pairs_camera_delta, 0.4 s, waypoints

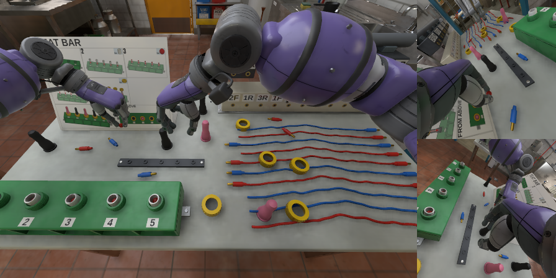R -66 -25 386, -1 64 77, -96 -21 17, 32, tips 15 24 124, 24 71 125, 7 71 125, -10 40 66. L -282 -50 517, 0 64 77, -100 0 0, 2, tips 15 -36 124, 16 -61 126, 7 -44 69, -10 -41 61. Base. Head 0 50. Camera 1245, 0 -64 -77

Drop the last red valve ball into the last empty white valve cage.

R: thumb thumb_x=+0 thumb_y=+0 thumb_z=+0 index index_x=+0 index_y=+0 index_z=+0 middle middle_x=+0 middle_y=+1 middle_z=+0 ring ring_x=+0 ring_y=+0 ring_z=+0 | L: position x=+0 y=-1 z=-3 rotation rx=-1.0 ry=-0.4 rz=+0.3 grip=-2 thumb thumb_x=+1 thumb_y=-5 thumb_z=-1 index index_x=+1 index_y=+5 index_z=-1 middle middle_x=+0 middle_y=+0 middle_z=+0 ring ring_x=+0 ring_y=+0 ring_z=+0
